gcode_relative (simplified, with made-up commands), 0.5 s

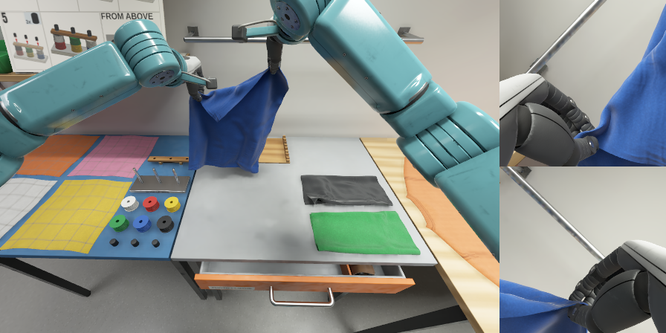R 667 -55 1136, 38 0 -93, 93 -1 38, 0, tips 15 42 122, 20 55 124, 4 55 124. L 669 135 1065, 38 0 -93, -93 1 -38, 0, tips 16 -42 122, 20 -57 124, 4 -55 124. Base. Head 0 45. Camera 179 0 1292, 71 0 -71, 0 -100 0

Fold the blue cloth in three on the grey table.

T2 G91 G1 X0.0 Y0.0 Z0.0 A0.0 B0.0 C0.0 S0.5
